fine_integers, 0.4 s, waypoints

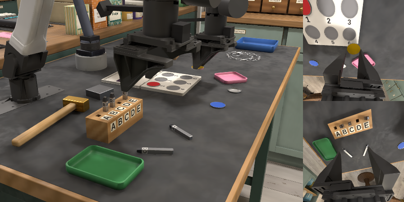R 398 -296 965, -5 3 -100, -3 100 3, 75. L 346 75 899, 1 0 -100, 1 100 0, 35. Camera 735 -760 1154, -51 77 -38, 83 55 1
39795,-29600,96463,475,-30940,-466,7500,34575,7485,89924,165,31306,-8,3483

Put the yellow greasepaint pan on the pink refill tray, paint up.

39793,-29599,96461,476,-30939,-466,7500,40827,12119,90035,81,31275,-86,3190
